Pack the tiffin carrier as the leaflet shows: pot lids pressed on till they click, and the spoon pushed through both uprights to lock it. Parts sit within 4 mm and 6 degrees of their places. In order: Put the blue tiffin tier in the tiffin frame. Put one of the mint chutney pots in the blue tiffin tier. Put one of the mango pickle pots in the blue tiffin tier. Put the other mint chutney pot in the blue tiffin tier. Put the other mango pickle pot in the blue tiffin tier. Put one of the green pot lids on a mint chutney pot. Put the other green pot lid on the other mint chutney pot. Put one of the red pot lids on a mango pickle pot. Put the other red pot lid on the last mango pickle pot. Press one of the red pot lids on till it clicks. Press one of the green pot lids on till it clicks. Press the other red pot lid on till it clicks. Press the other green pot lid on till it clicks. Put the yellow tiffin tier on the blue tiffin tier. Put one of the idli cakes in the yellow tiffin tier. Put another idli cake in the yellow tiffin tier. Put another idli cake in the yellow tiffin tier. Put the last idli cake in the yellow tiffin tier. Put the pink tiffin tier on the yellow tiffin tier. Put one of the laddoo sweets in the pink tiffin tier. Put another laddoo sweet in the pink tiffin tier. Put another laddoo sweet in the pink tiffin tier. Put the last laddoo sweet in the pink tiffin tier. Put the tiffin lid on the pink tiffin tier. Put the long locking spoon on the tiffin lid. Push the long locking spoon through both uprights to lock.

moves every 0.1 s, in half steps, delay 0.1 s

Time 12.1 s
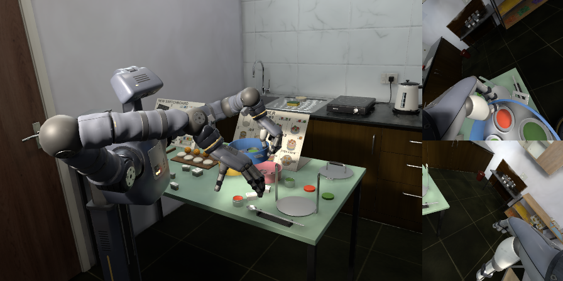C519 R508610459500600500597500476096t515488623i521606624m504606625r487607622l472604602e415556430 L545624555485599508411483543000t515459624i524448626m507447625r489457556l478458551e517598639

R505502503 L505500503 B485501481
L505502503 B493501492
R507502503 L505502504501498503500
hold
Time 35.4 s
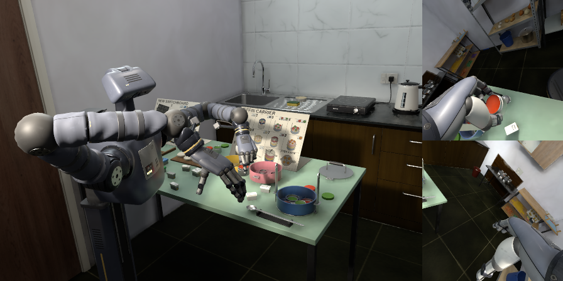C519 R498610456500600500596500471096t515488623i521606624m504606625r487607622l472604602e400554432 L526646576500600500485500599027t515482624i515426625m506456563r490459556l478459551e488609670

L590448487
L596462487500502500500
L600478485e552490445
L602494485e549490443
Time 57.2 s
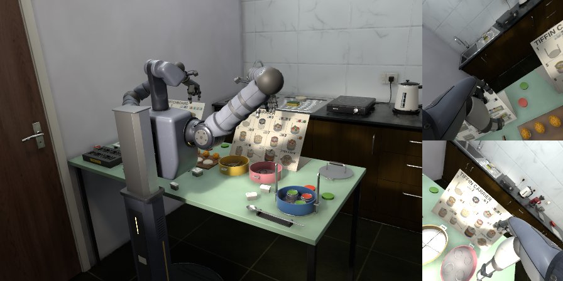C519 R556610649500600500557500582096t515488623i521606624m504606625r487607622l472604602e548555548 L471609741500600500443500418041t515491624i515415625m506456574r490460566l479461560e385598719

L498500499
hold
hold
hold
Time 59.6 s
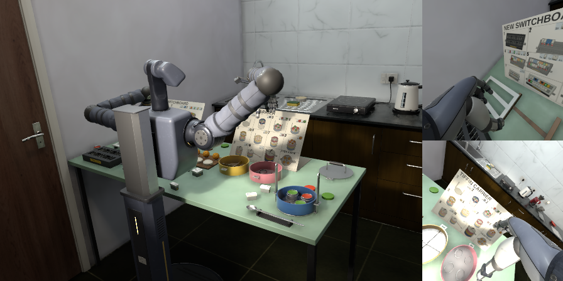C519 R556610649500600500557500582096t515488623i521606624m504606625r487607622l472604602e548555548 L396639755503599510554506416041t515491624i515415625m506456574r490460566l479461560e338609694

L415534516501460498500
L415532518501460498500
L415532516503462499500
L415534516503462499500
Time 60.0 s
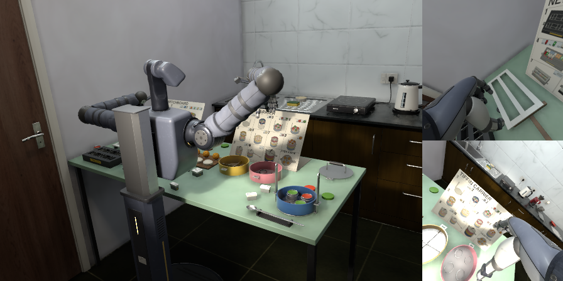C519 R556610649500600500557500582096t515488623i521606624m504606625r487607622l472604602e548555548 L377646759502599512576506435041t515491624i515415625m506456574r490460566l479461560e332608688

L415534516504462497500
L415534516504462497500
L415534516501462498500
L415532516501462498500e495506496
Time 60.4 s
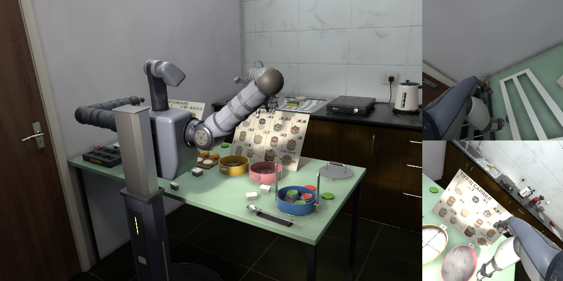C519 R556610648500600500557500582096t515488623i521606624m504606625r487607622l472604602e548555548 L359654762500599514591506459041t515491624i515415625m506456574r490460566l479461560e329607684

L415532516504462497500
L415532516504460497500
L415534516503460499500
L415534516503462499500
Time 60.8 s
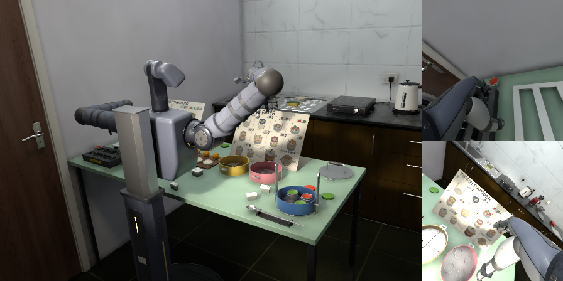C519 R556610648500600500557500582096t515488623i521606624m504606625r487607622l472604602e547556547 L340661766498599515599504487041t515491624i515415625m506456574r490460566l479461560e329608683

L415534518504462497500
L415534516504462497500
L417534517503462499500
L417532517503462499500
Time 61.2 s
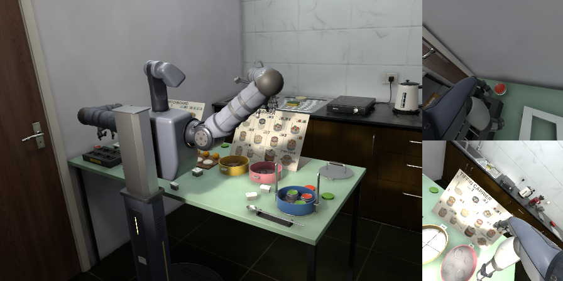C519 R556610648500600500557500582096t515488623i521606624m504606625r487607622l472604602e547556547 L319669770495599516598502519041t515491624i515415625m506456574r490460566l479461560e333610688

L424530516501466498500e530514536
L439522512501474498500e526508534
L459514507503482499500
L479506503502490501500
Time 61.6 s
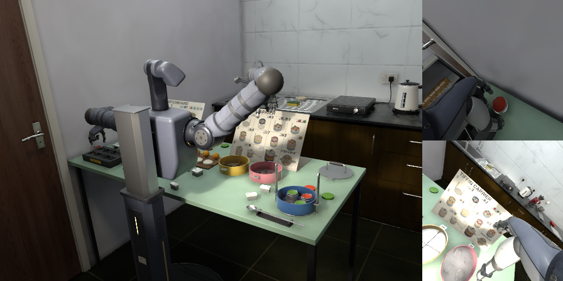C519 R556610649500600500557500582096t515488623i521606624m504606625r487607622l472604602e548555548 L307674773494599516593500538041t515491624i515415625m506456574r490460566l479461560e338612694

L493502501
hold
hold
hold
L500500500500498500500
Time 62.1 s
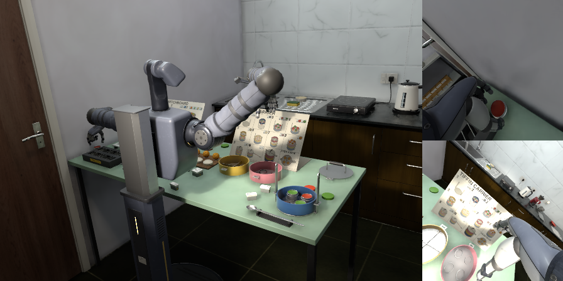C519 R556610649500600500557500582096t515488623i521606624m504606625r487607622l472604602e548555548 L305675773493598516592500540041t515491624i515415625m506456574r490460566l479461560e339613696

hold
L500500500500500500500
hold
hold
L502520496
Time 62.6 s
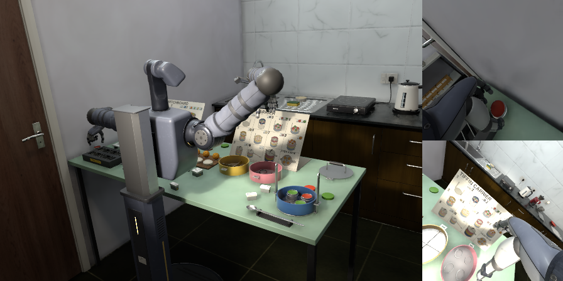C519 R556610649500600500557500582096t515488623i521606624m504606625r487607622l472604602e548555548 L305675773493598516591500541041t515491624i515415625m506456574r490460566l479461560e340613696

L503538493t500496500i500504500
L503544495t500495500i500505500
L501540498i500505500
L500524500t500496500i500505500
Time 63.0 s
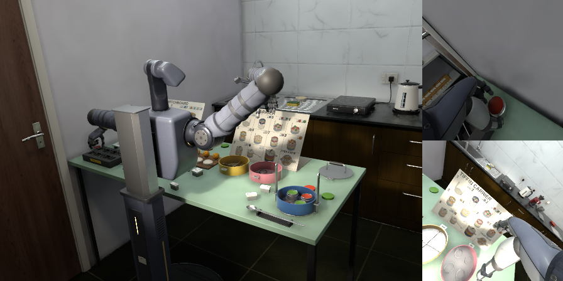C519 R556610649500600500557500582096t515488623i521606624m504606625r487607622l472604602e548555548 L305682772493598516591500541035t515488624i515419625m506456574r490460566l479461560e340614697

Lt500496500i500505500
Li500505500
Lt500496500i500505500
Lt501496500
Lt501488498i501512498m500500497r500500497l500499498
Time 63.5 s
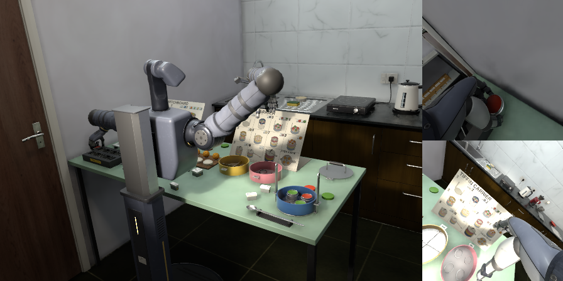C519 R556610648500600500557500582096t515488623i521606624m504606625r487607622l472604602e548555548 L305684772493598516591500541030t515485624i515424626m506456574r490460566l479461560e341615697

Lt502480496i503519495l501500497
Lt502479496i503521495m500500497r500500497l501500497
Lt501477495i502522494m500500497r500500497l501499498
Lm500500497l500500498
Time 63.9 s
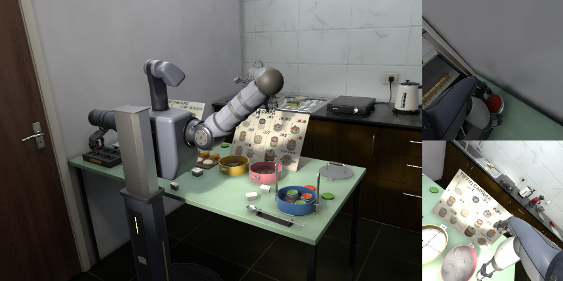C519 R556610649500600500557500582096t515488623i521606624m504606625r487607622l472604602e548555548 L305684772493598516591500541027t515483624i516426625m506456571r491460563l479461557e341615697

L500494500m500500497r500500497l500500498
L500472500m500500497l500500498
L504446500500502500500i504522495m500500497r499500497l500499498
L520420496500508500500
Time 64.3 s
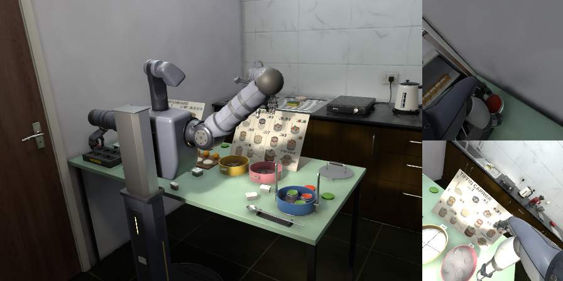C519 R556610649500600500557500582096t515488623i521606624m504606625r487607622l472604602e548555548 L305682772493598516591500541027t515483624i514426625m506456567r491460560l479460554e340615697

L539410492499518502500m500500497r500499498l500499498
L560424486499528502500
L576446484499534502500
L585462484496538503500m500499499r499499499l500499499
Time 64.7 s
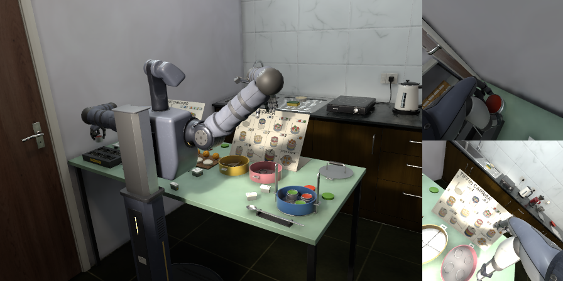C519 R556610648500600500557500582096t515488623i521606624m504606625r487607622l472604602e548555548 L313665770494598516596501529027t515483624i515426625m506456564r490459557l478459552e334610690

L587468483496538503500
L587472483496538503500
L585470484497538501500r500498499
L585470484497540501500
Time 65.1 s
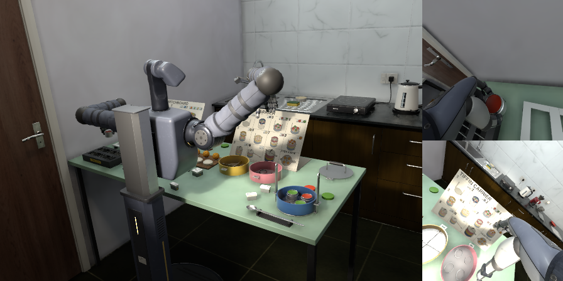C519 R556610649500600500557500582096t515488623i521606624m504606625r487607622l472604602e548555548 L332658767496599516600504501027t515483624i515426625m506455563r490458557l478458551e330607684

L585470482496540503500
L585470482496538503500
L585470484497538501500
L586470485497538501500
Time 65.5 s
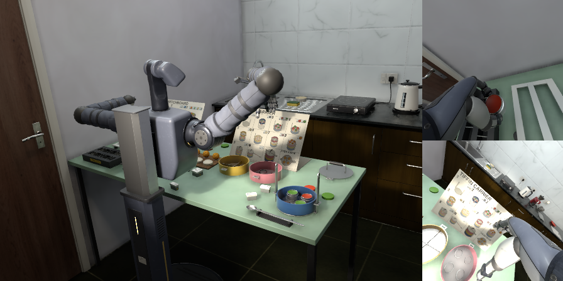C519 R556610649500600500557500582096t515488623i521606624m504606625r487607622l472604602e548555548 L350651763498599515596506472027t515483624i515426625m506455563r490457556l478458551e329607683

L586470485497538501500
L586470485496540503500
L585470484496540503500
L585470482497538501500
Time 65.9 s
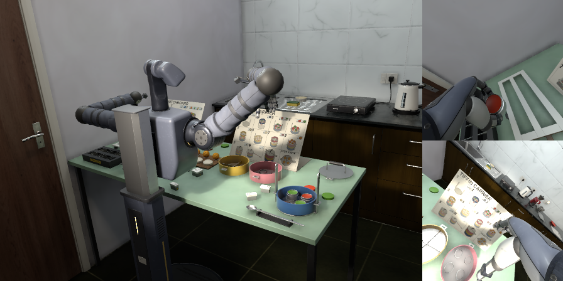C519 R556610649500600500557500582096t515488623i521606624m504606625r487607622l472604602e548555548 L369645760501599513584507446027t515483624i515426625m506455563r490457556l478458551e330607685

L585470482497538501500
L585468484499538502500
L585470484498538504500
Re500500500 L586470485496538503500e529498533
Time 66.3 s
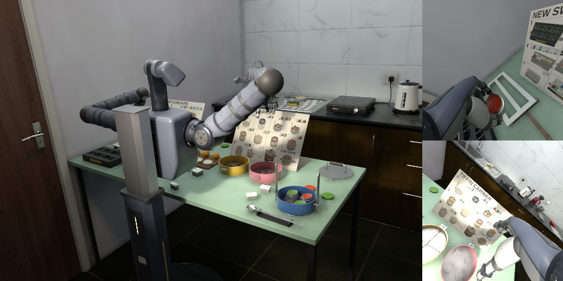C519 R556610649500600500557500582096t515488623i521606624m504606625r487607622l472604602e548555548 L387638756502599511565507424027t515483624i515426625m506455563r490457556l478458551e334608690

L586470485497540501500
L585468484497540501500
L585472482496538503500
L586468485499538502500
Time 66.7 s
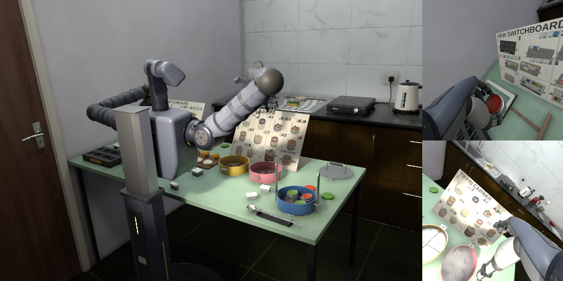C519 R556610649500600500557500582096t515488623i521606624m504606625r487607622l472604602e548555548 L405632753503600508540506409027t515483624i515426625m506455563r490457556l478458551e341608698

L586468485497538501500
L585470484497538501500
L585470482496538503500
L585468482498538504500
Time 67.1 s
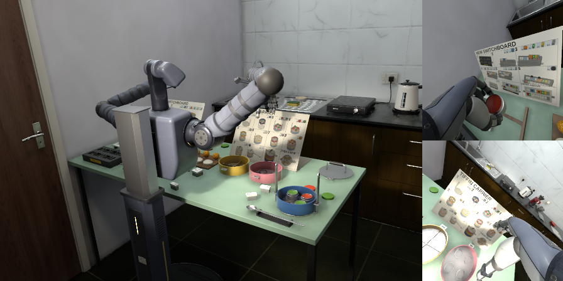C519 R556610649500600500557500582096t515488623i521606624m504606625r487607622l472604602e548555548 L424626749503600506513505401027t515483624i515426625m506455563r490457556l478458551e351606706

L585470484499538502500e551482528
L586470485497540501500
L585468482497540501500
L585470482497538501500
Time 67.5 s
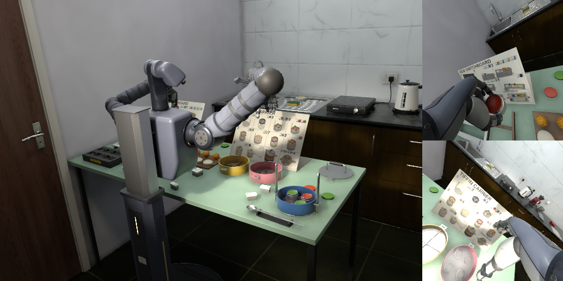C519 R556610649500600500557500582096t515488623i521606624m504606625r487607622l472604602e548555548 L443619746502600503484503401027t515483624i515426625m506455563r490457556l478458551e363603713

L585470484499538502500
L584470486499538502500
L579472486499534502500
L561478487497528501500
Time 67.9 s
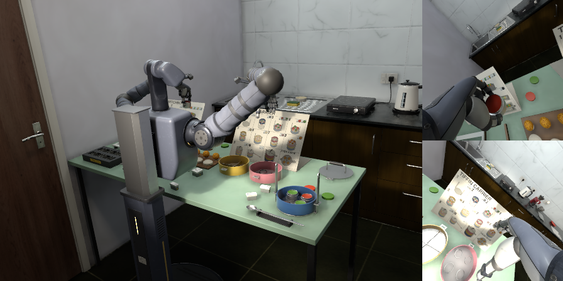C519 R556610649500600500557500582096t515488623i521606624m504606625r487607622l472604602e548555548 L461613742501600501456501410027t515483624i515426625m506455563r490457556l478458551e377600718

L542484491497520501500
L520492496500510500500
L505496498
hold
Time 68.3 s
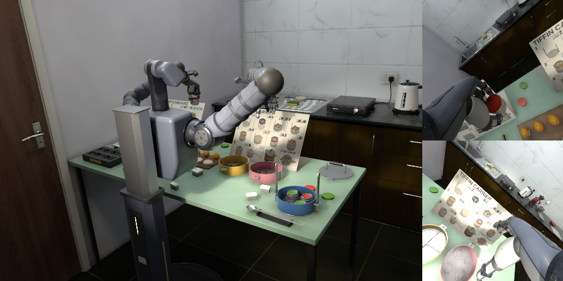C519 R556610649500600500557500582096t515488623i521606624m504606625r487607622l472604602e548555548 L471609740499600500443500418027t515483624i515426625m506455563r490457556l478458551e385598719

hold
hold
B494500495
B484500485
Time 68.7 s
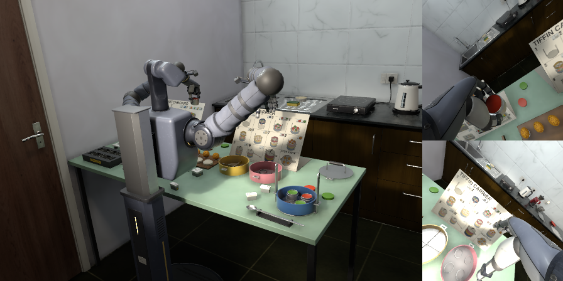C519 R556610648500600500557500582096t515488623i521606624m504606625r487607622l472604602e548555548 L471609740500600500443500418027t515483624i515426625m506455563r490457556l478458551e385598719

L497498496 B473501474
L498494490 B463501465
R498496490 B453502457
R499498493 B446502450
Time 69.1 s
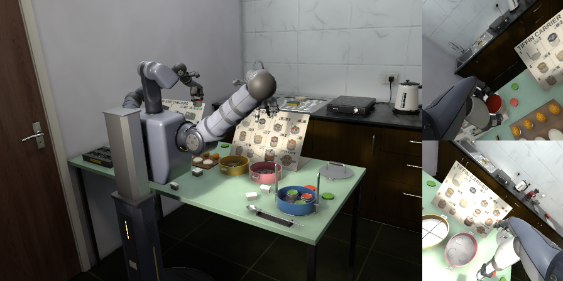C519 R553611628500600500564500577096t515488623i521606624m504606625r487607622l472604602e538555532 L476609727500600500436500423027t515483624i515426625m506455563r490457556l478458551e388599714

B440503444
B435503441
L497498496t502478495 B433504438
L497496496 B433504437
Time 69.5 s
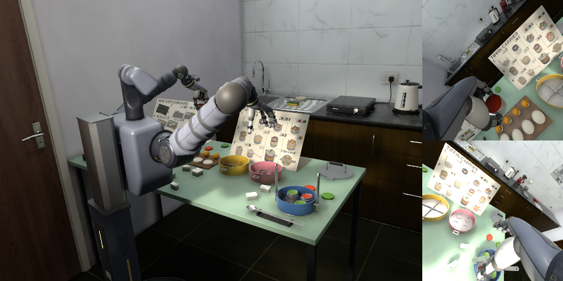C519 R541611587500600500576500565096t515488623i521606624m504606625r487607622l472604602e511555496 L481609697500600500424500435027t515483624i515426625m506455563r490457556l478458551e393599701

B434504439
B437504444
B443503448
B451503455
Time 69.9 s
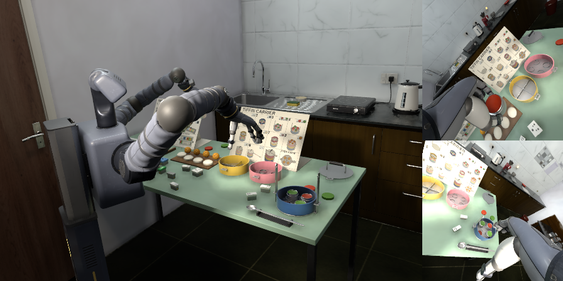C519 R520610545500600500587500550096t515488623i521606624m504606625r487607622l472604602e473556461 L482609665500600500413500450027t515482624i515426625m506455563r490457556l478458551e396598685

L502502505 B459502463
B469501472
R504502506 L502504505 B479501483
L501502507 B491501491
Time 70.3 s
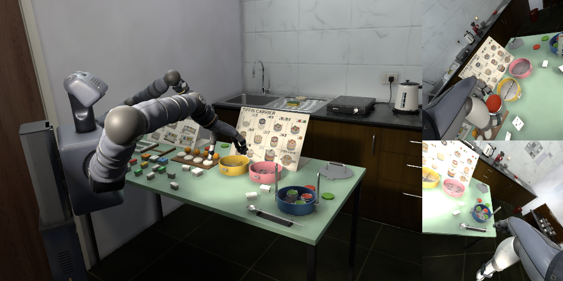C519 R504610524500600500591500541096t515488623i521606624m504606625r487607622l472604602e446556443 L478609647500600501409500459027t515482624i515426625m506455563r490457556l478458551e395598674

B502501492
B513500481
L507504499 B522500464
B531499449
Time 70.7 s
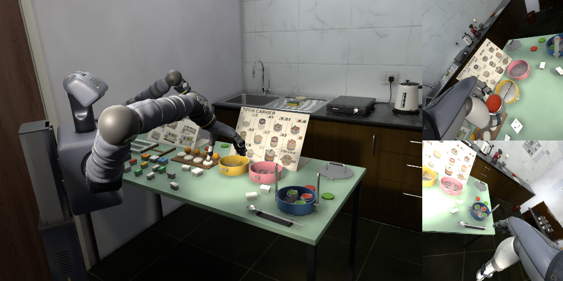C519 R505610521500600500593500538096t515488623i521606624m504606625r487607622l472604602e443555441 L484609645500600500407500462027t515482624i515426625m506455563r490457556l478458551e398599674

R504502495 B538498437
R503502495 L506500496 B543497428
B547497425
B548497425
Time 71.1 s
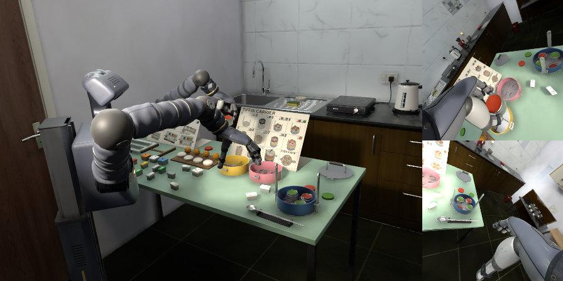C519 R516610502500600500598500520096t515488623i521606624m504606625r487607622l472604602e440555435 L518609627500600500402500480027t515482624i515426625m506455563r490457556l478458551e435599672

B547497426
B544497429
B539497438
B532498449
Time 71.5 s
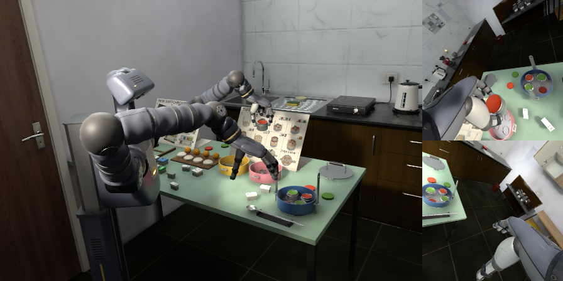C519 R524611478500600500600500499096t515488623i521606624m504606625r487607622l472604602e436556429 L552609600500600500400500501027t515482624i515426625m506455563r490457556l478458551e481599661

L495498502 B523498464
R496496505 B514499479
L493496506
R497496505 L493496506
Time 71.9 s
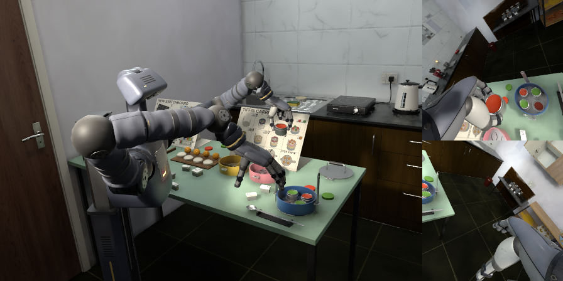C519 R526611467500600500599500490096t515488623i521606624m504606625r487607622l472604602e432556426 L565609586500600501401500510027t515482624i515426625m506455563r490457556l478458551e505599651

hold
hold
R501502498
L503500499
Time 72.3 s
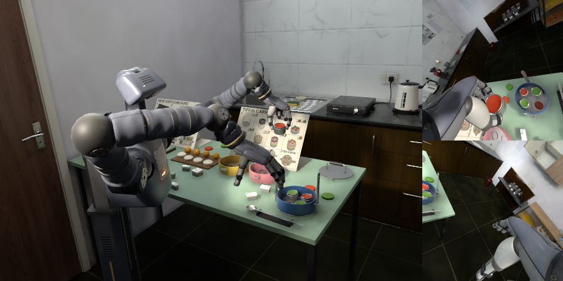C519 R525610468500600500599500490096t515488623i521606624m504606625r487607622l472604602e433555426 L564609587500600500401500510027t515482624i515426625m506455563r490457556l478458551e505599651

hold
hold
hold
hold
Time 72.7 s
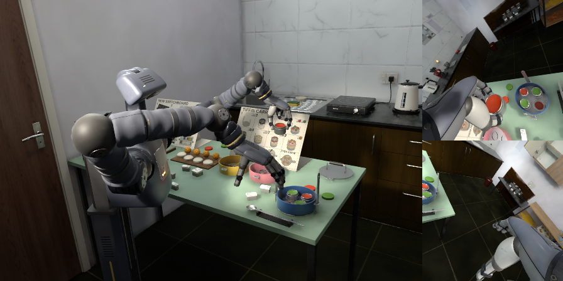C519 R525610468500600500599500490096t515488623i521606624m504606625r487607622l472604602e433555426 L564609587500600500401500510027t515482624i515426625m506455563r490457556l478458551e505599651

L501510494499508502500
L501520489499518502500
L501530487496526503500
L500536485496532503500
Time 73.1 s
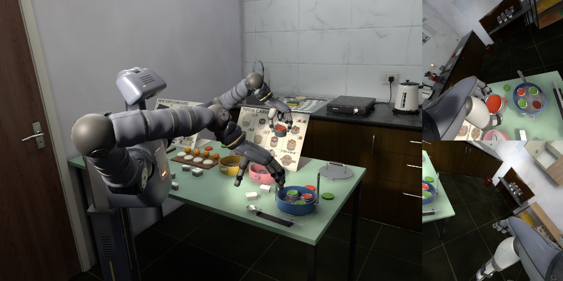C519 R525610468500600500599500490096t515488623i521606624m504606625r487607622l472604602e433555426 L565613585499600499402499522027t515482624i515426625m506455563r490457556l478458551e504601652

L502540481496534503500
L501540478496536503500
L501540478496536505500
L502540481496536505500
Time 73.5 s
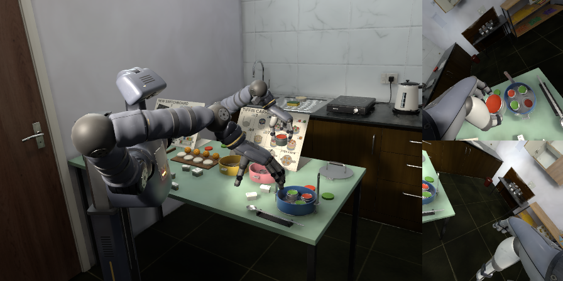C519 R526610468500600500599500490096t515488623i521606624m504606625r487607622l472604602e433555426 L565621581496600498410498543027t515482624i515426625m506455563r490457556l478458551e504606653

L502540481495536502500
L500540480495536502500
L501540478496536503500
L501540478496536505500
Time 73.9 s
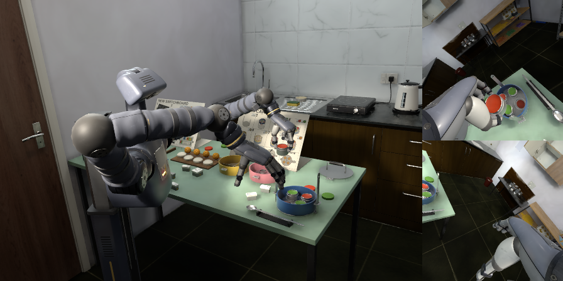C519 R526610468500600500599500490096t515488623i521606624m504606625r487607622l472604602e433555426 L565629577493600496425497566027t515482624i515426625m506455563r490457556l478458551e505612652

L501540478496536505500
L502542481496536503500e509516486
L503540479496536503500e511518481
L501540478496536503500e514524475
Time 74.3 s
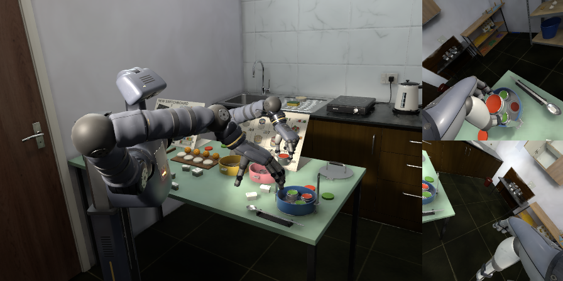C519 R526610468500600500599500490096t515488623i521606624m504606625r487607622l472604602e433555426 L565638572489599496445497584027t515482624i515426625m506455563r490457556l478458551e507617649

L501540478496536503500e515524472
L500542480496534503500e515520472
L501546478496534505500
L500554480496534505500
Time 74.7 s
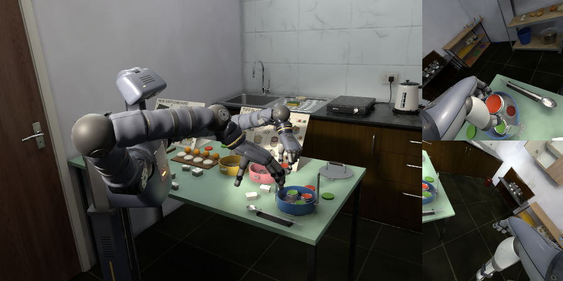C519 R526610468500600500599500490096t515488623i521606624m504606625r487607622l472604602e433555426 L566647568486599497469499595027t515482624i515426625m506455563r490457556l478458551e510621643

L501568483498530504500
L501580489499522502500
L501570494
L501548498
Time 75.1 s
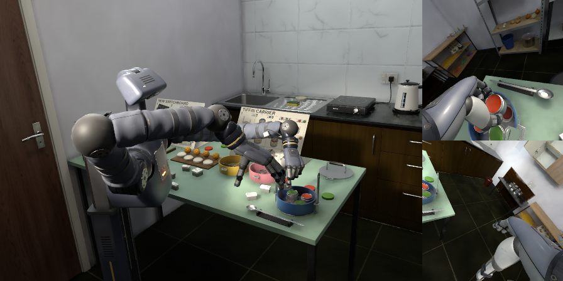C519 R526610468500600500599500490096t515488623i521606624m504606625r487607622l472604602e433555426 L566663565482598498488500599027t515482624i515426625m506455563r490457556l478458551e512628636

L499524502
hold
L500500500
L500498500500502500500
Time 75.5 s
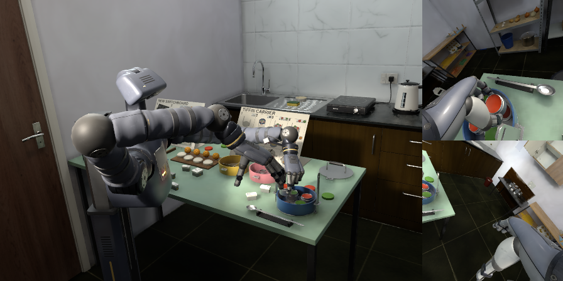C519 R525610468500600500599500490096t515488623i521606624m504606625r487607622l472604602e433555426 L566668565483598498488500599027t515482624i515426625m506455563r490457556l478458551e512631636

hold
L500498500
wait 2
L500524500
L500550500
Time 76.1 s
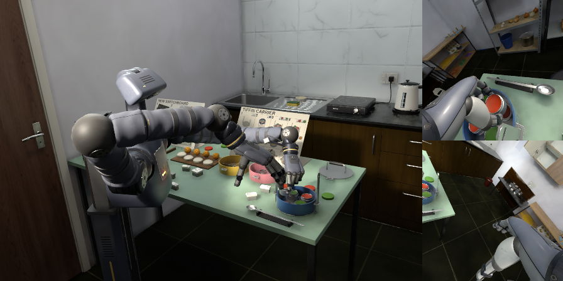C519 R526610468500600500599500490096t515488623i521606624m504606625r487607622l472604602e433555426 L566668565483598498489500599027t515482624i515426625m506455563r490457556l478458551e512631636

L498558499e494520499
L500548500
L500536500
L498526499
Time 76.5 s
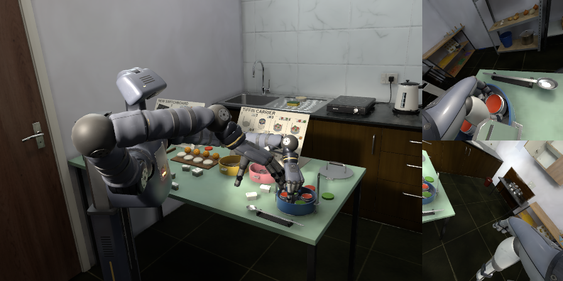C519 R526610468500600500599500490096t515488623i521606624m504606625r487607622l472604602e433555426 L566678565482598498489500599027t515482624i515426625m506455563r490457556l478458551e511635635

hold
L500502500
hold
hold
Lt501489499i501512498
